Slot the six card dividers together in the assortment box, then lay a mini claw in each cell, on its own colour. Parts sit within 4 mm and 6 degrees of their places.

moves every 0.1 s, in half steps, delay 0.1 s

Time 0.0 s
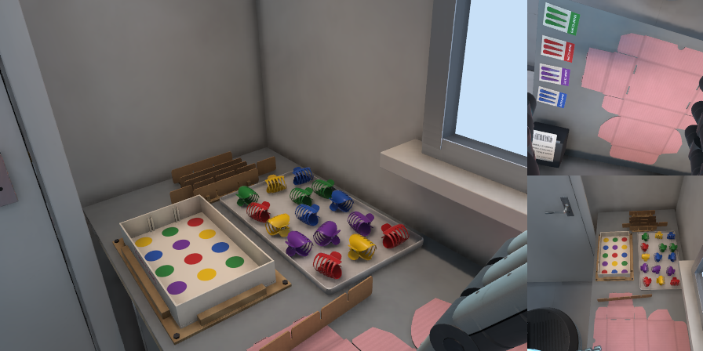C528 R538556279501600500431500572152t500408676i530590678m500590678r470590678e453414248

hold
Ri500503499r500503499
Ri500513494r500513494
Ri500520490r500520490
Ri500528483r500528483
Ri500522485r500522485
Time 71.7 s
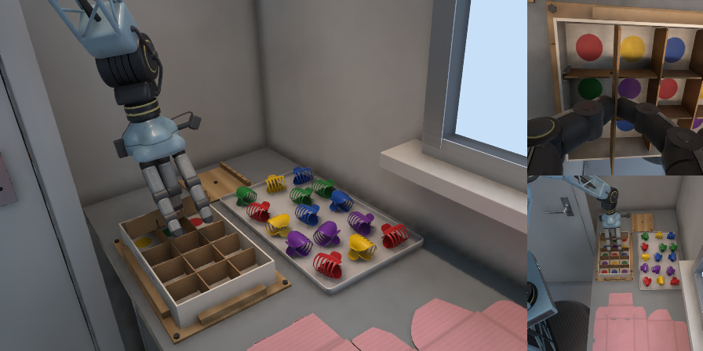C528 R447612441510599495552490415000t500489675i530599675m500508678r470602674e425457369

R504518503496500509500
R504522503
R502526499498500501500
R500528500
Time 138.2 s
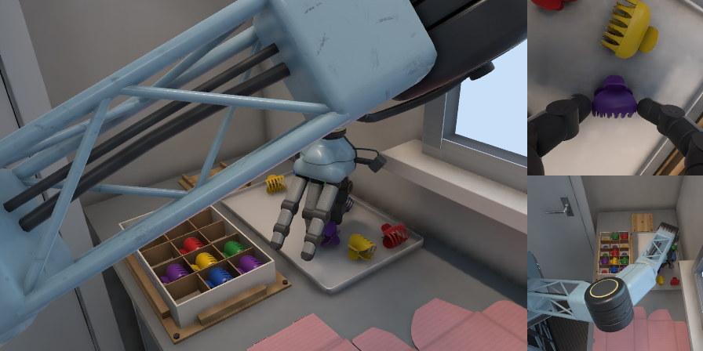C528 R522622430496600495442493419044t500465676i530625657m500532678r470624657e527511326

Rt500501500i500499501m500498500r500499501
R500496500i500498502m500498499r500498502
R500476500t500499500r500497503e499492494
R496452502500502500500r500497503e494480492
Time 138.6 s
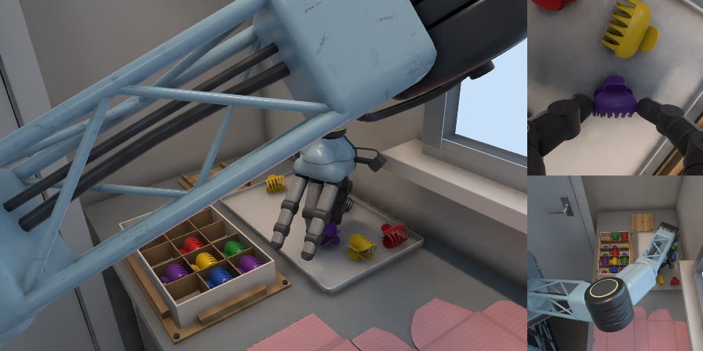C528 R522622430496600494442493419043t500465676i530624658m500532679r470624658e526511326

R478434505500520500500e483460493
R454432507500540500500m500499500r500499500e472444498
R429454507500558500500r500501499e468442507
R415482505500568500500e465446515
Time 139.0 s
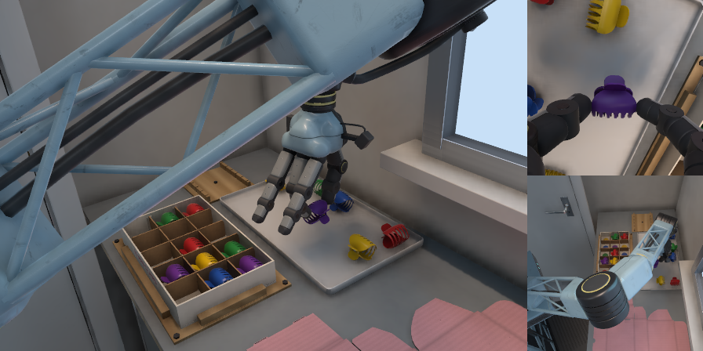C528 R516609431495600496427494432044t500464676i530623659m500532678r470620661e523503325

R409500506498572501500t500501499r500503497e463450521
R409500506500574500500e460448523
R408500504500574500500t500502499m500498499e458446523
R408500504500574500500t500502500e453446526
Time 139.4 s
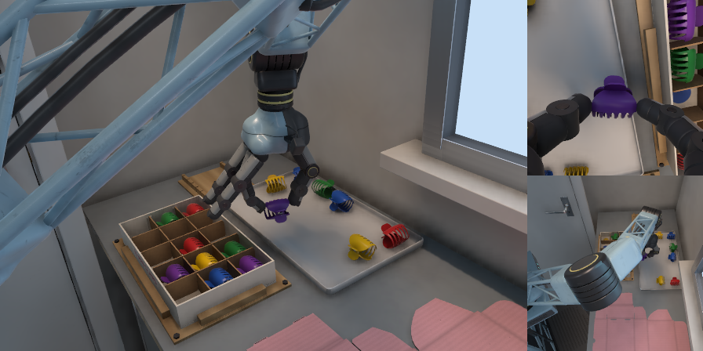C528 R497608432494600499403494477044t500465676i530623659m500532678r470618663e515492329

R408500504501574502500
R408500504501574502500m500498500
R410498503501574502500
R408500504498574501500
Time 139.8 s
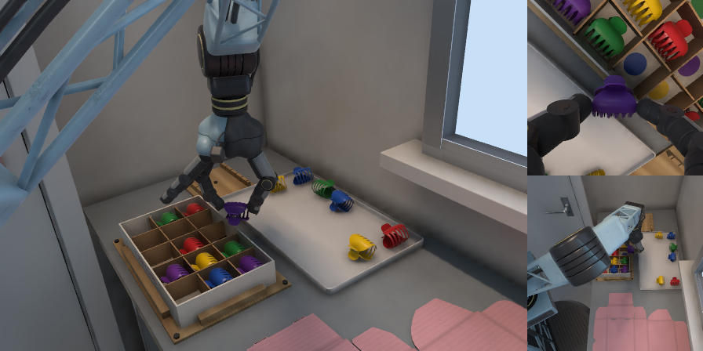C528 R477608433494600502405494531043t500465676i530623659m500532678r470617664e504480335

R408500504498574501500e428450539
R409500506500572500500e425454538
R423502503500562500500
R441504503501548502500
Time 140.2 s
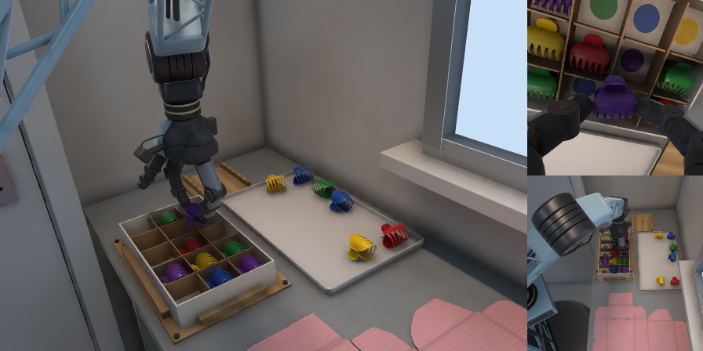C528 R459609434496600505433494574043t500465676i530623659m500532678r470617664e488469343

R467504501501528502500
hold
R497500499
R500500500500500500500
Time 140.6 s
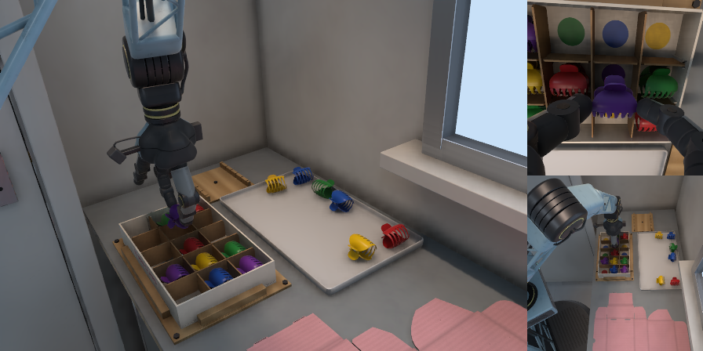C528 R453609434497600506447493585043t500465676i530623659m500532678r470617664e480465347

hold
hold
R501500502501500502500
R501504502
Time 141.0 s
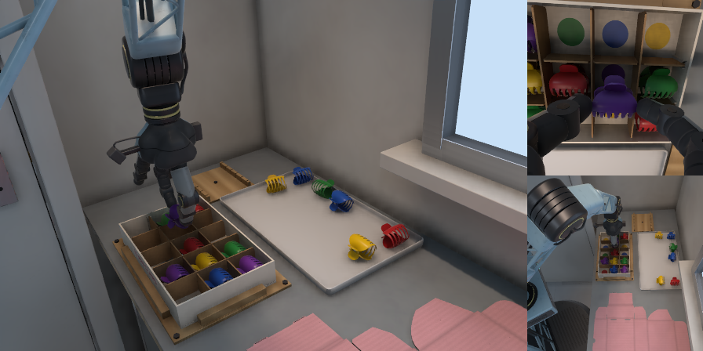C528 R452609434497600506447493585043t500465676i530623659m500532678r470617664e480465347

R501516502500498504500
R500530500
R502534499499500503500
R500528500
